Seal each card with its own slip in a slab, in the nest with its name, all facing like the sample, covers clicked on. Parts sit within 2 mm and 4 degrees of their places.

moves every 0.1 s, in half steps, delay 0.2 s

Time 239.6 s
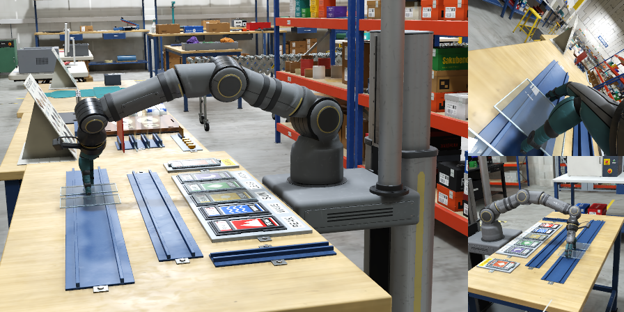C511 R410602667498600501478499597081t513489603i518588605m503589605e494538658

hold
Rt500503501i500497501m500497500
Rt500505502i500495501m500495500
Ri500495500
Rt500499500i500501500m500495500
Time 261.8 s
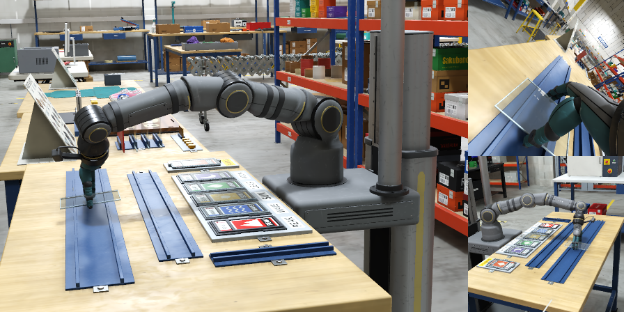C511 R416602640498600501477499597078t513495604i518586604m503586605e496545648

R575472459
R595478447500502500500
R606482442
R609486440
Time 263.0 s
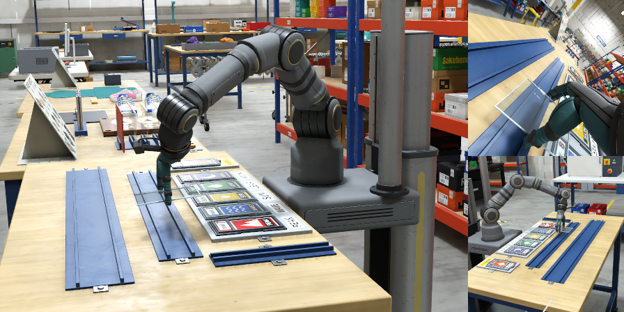C511 R465594612497600501478499597078t513495604i518586604m503586605e525520640

R611504438
R608506438t501507501i499493501m500498501
R606508440
R595510447
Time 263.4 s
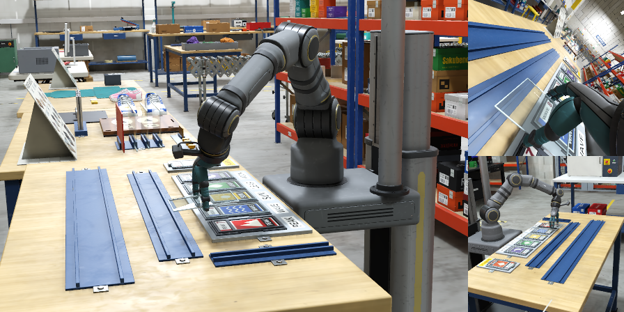C511 R485594601497600501478498597078t513495604i518586604m503586605e533518638

R578512456
R556514470
R537516479
hold
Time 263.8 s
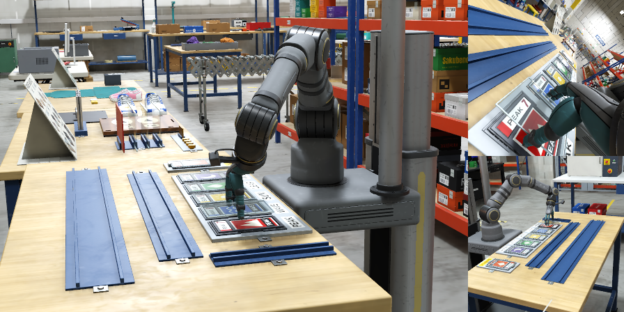C511 R501596592497600501478498597078t513495604i517586604m503586605e538520634

R507504496
hold
hold
hold
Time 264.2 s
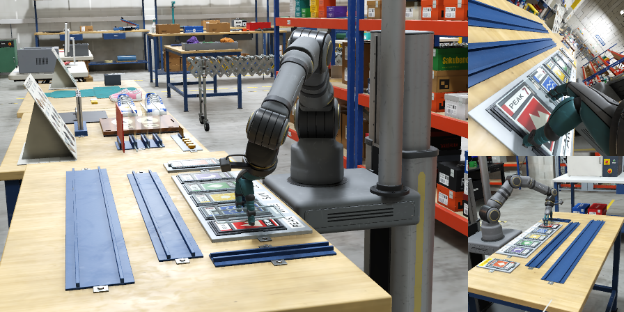C511 R505598590498600501478499597078t513495604i517586604m503586605e540522632

hold
hold
R497498503
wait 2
R494508502501500492500t499506501
R494514502503498485500m500499500
R494518502
R497512500t500506501i500494501
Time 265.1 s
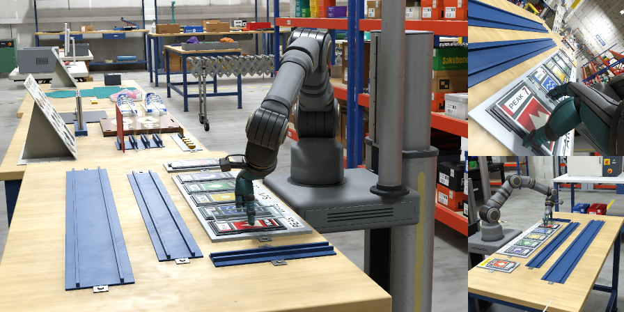C511 R504598590499600501478499597078t513495604i517585604m503586605e539522632

R498508501500500497500
R498506501t500504501i500496501
R500504503t500502500i500499500m500499500
Rt500499500i500501500m500501500
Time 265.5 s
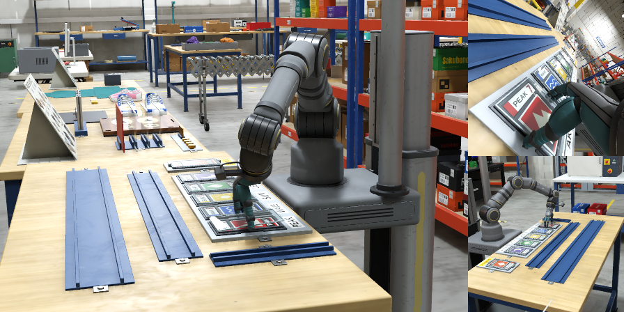C511 R504601590505600502477499597079t513494604i517585604m503586605e538524631

R501500502t500499500i500502500m500502500
Rt500498500i500502500m500503500
Rt500498500i500502500m500503500
Rt500495499i500505499
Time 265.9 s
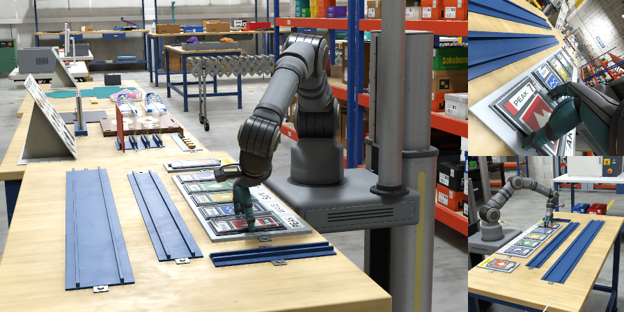C511 R504602590505600502477499597081t512493604i518587604m503587605e537524631

R498498501t500497500i500503500
R497496503
R497492503i500498501
R498490501
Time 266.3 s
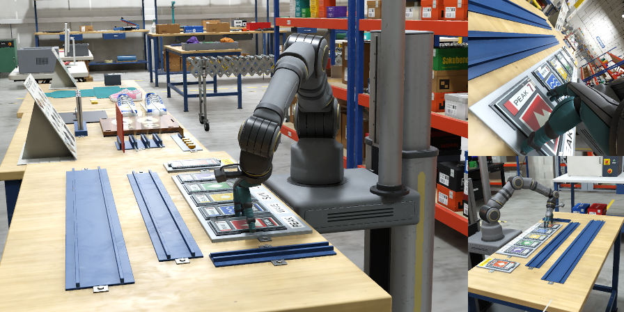C511 R504602590505600502477499597081t512489603i518591603m503589605e537524631

R498486501
R500484503497500500500t500509502i500496501m500498500
R500484503t500514502i500491502m500492500
R500488503t500515501i500488501m500488500
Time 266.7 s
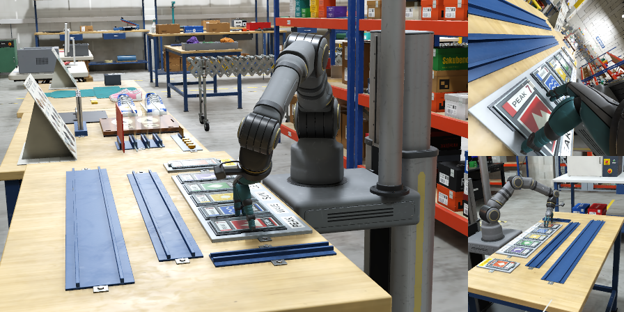C511 R504600590505600502477499597081t512489603i518590604m503589605e537523631

R501494502t500506500i500488500m500488500
R500498503500502500500t500504500i500495500m500495500
Rt500502500i500496500m500495500
R498500501t500504500i501500500m500500499
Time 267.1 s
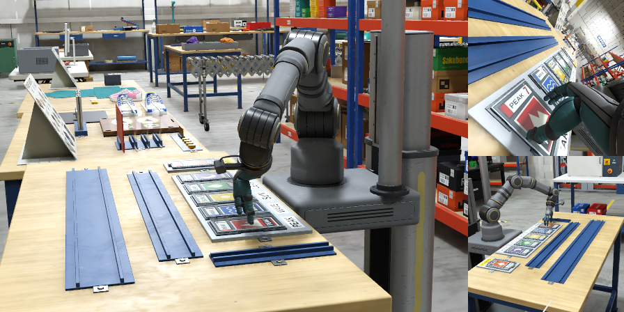C511 R504598590505600501477500597061t512503604i518576605m503577605e538522632

Ri501500500m500501500
Rt500501500i500501500m500499500
Rt500501500i500499500
Rt500499500m500497500
Rt500503500m500499500
R498500501t500499500i500499500m500499500
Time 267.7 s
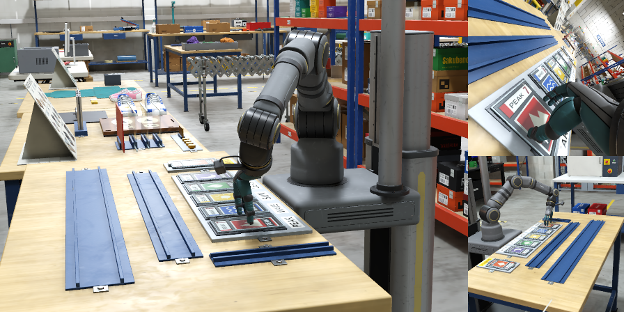C511 R504599590505600501478500598056t513506604i518575606m503575605e538522632

R498502501
R498504501
R500506503
R500508503
R501510502
R500514500
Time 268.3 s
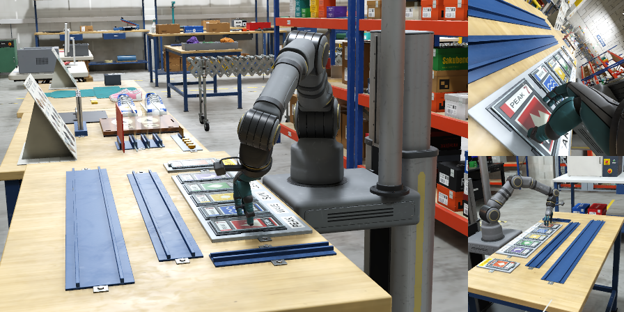C511 R504599590505600501478500598055t512506604i518573606m503574605e538522632

R500518500
R498522501
R498524501i499499500
R498526501
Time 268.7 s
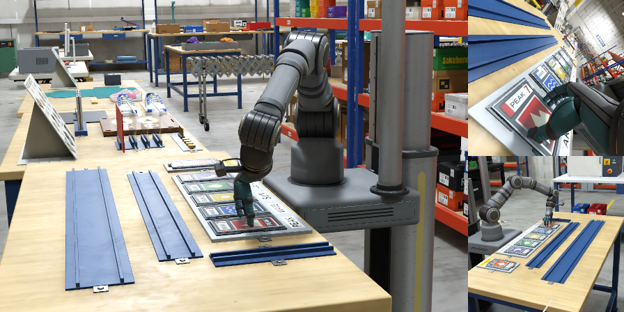C511 R504600590504600501478500598056t512506604i518574605m503574605e538523632

Rt501500500
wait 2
R500510500
R500494500t502499501i500502501m501502501
R500476500t502492501i500508501m501509501
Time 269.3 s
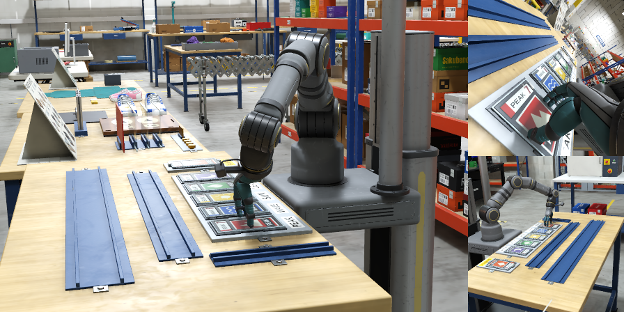C511 R504600590504600501478499598056t512505604i518573605m503573605e538523632

R501458502t502484499i500515499m501515500
R500436503t500486498i500514498m500514499
R500424503i500508498
R498412501t499497499
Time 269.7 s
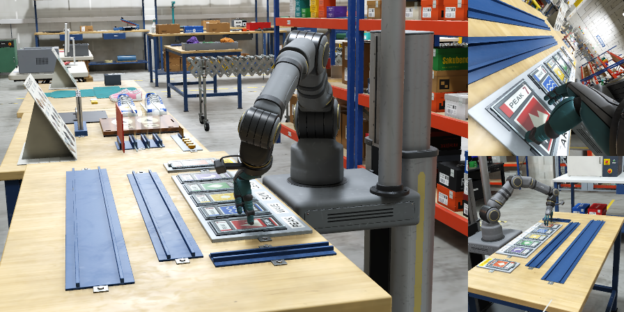C511 R504597590505600501478500597071t514498605i518581606m504581606e538522633

R498408501
R497414503
R497426503
R497446503
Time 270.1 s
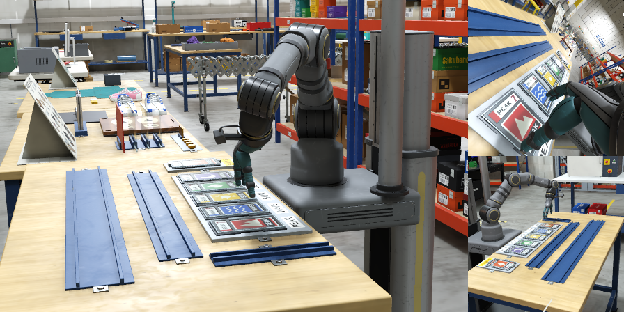C511 R505583590505600501478500597081t513489603i518589604m504590605e539518636

R498460501
R498478501
hold
R498498501500498500500
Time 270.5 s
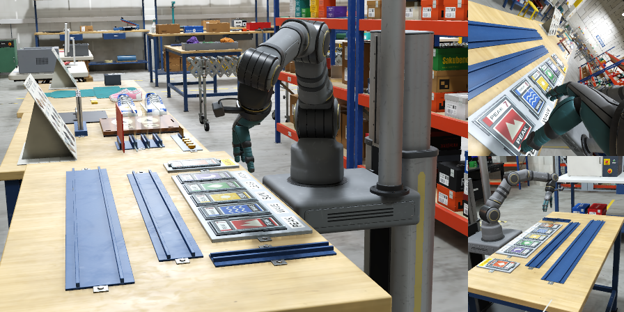C511 R504572590505600501478500598081t513489603i518589604m504590605e539517638

hold
hold
hold
hold
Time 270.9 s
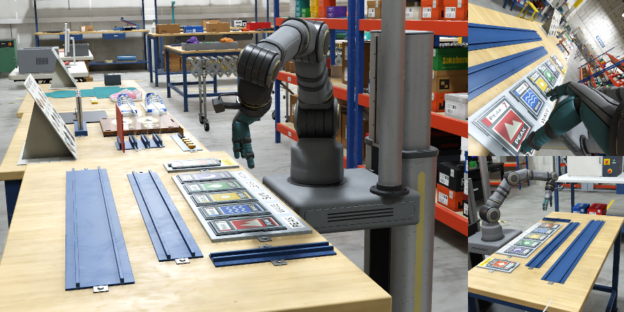C511 R504570590505600501477500597081t513489603i518589604m504590605e539516638

hold
hold
hold
hold
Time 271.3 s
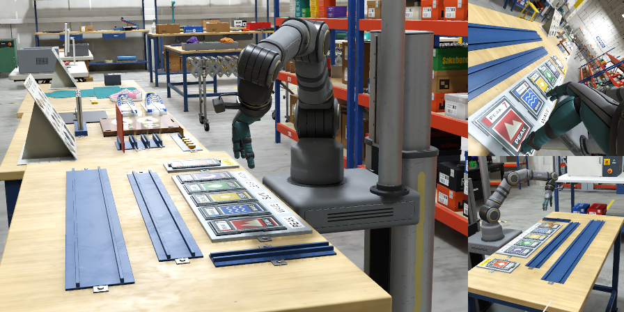C511 R504570590505600501477500597081t513489603i518589604m504590605e539516638

hold
hold
hold
hold
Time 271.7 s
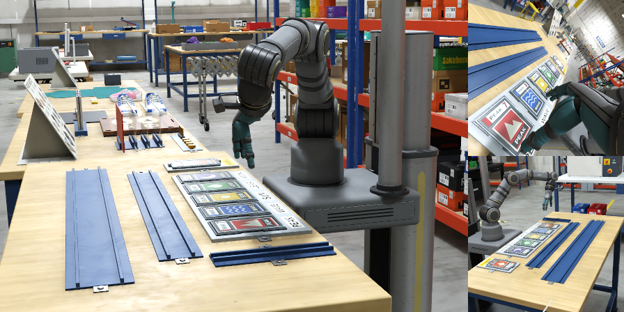C511 R504570590505600501477500597081t513489603i518589604m504590605e539516638

done
